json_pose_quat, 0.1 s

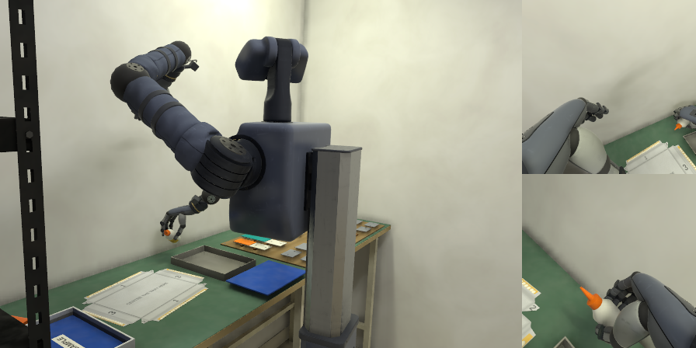R 620 -276 100, 18 26 -95, 95 19 24, 32, tips 15 22 124, 21 68 125, 4 69 126, -12 68 121, -27 66 109. L 530 -103 555, 0 0 -100, -100 0 0, 96, tips 15 12 123, 21 -106 124, 4 -106 125, -13 -107 122, -28 -104 102. Base. Camera -392 955 583, 45 -88 -15, -89 -46 3
{"right": {"position": [0.620, -0.276, 0.100], "rotation": [0.010, -0.614, -0.773, -0.163], "gripper": 0.032, "thumb": [0.015, 0.022, 0.124], "index": [0.021, 0.068, 0.125], "middle": [0.004, 0.069, 0.126], "ring": [-0.012, 0.068, 0.121], "little": [-0.027, 0.066, 0.109]}, "left": {"position": [0.530, -0.103, 0.555], "rotation": [0.000, 0.707, -0.707, 0.000], "gripper": 0.096, "thumb": [0.015, 0.012, 0.123], "index": [0.021, -0.106, 0.124], "middle": [0.004, -0.106, 0.125], "ring": [-0.013, -0.107, 0.122], "little": [-0.028, -0.104, 0.102]}, "base": [0.000, 0.000, 0.000]}

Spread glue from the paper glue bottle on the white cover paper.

{"right": {"position": [0.620, -0.294, 0.102], "rotation": [0.055, -0.636, -0.740, -0.210], "gripper": 0.018, "thumb": [0.016, 0.049, 0.116], "index": [0.020, 0.051, 0.120], "middle": [0.004, 0.062, 0.124], "ring": [-0.012, 0.065, 0.120]}}
